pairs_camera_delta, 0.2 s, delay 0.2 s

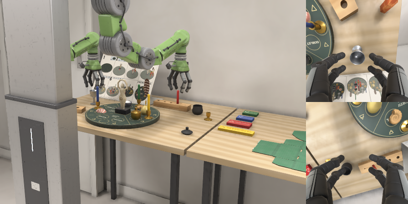R 134 -69 1843, -2 96 26, -64 -22 73, 59, tips 18 -38 146, 18 38 146, -18 38 147, -18 -38 147. L -335 -93 2025, -1 96 26, -77 -18 62, 57, tips 18 37 146, 18 -37 147, -18 -37 146, -18 37 146. Base. Camera 563, 1 -96 -27

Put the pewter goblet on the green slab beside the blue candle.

R: position x=+110 y=+41 z=-35 rotation rx=+0.2 ry=+0.2 rz=-0.6 grip=+1 thumb thumb_x=+0 thumb_y=-1 thumb_z=+0 index index_x=+0 index_y=+0 index_z=+0 middle middle_x=+0 middle_y=+0 middle_z=-1 ring ring_x=+0 ring_y=+0 ring_z=+0 | L: position x=+0 y=+0 z=+0 grip=+1 thumb thumb_x=+0 thumb_y=+0 thumb_z=+0 index index_x=+0 index_y=+0 index_z=+0 middle middle_x=+0 middle_y=+0 middle_z=+0 ring ring_x=+0 ring_y=+0 ring_z=+0 | base forward=+0 left=+0 turn_left=+0.0
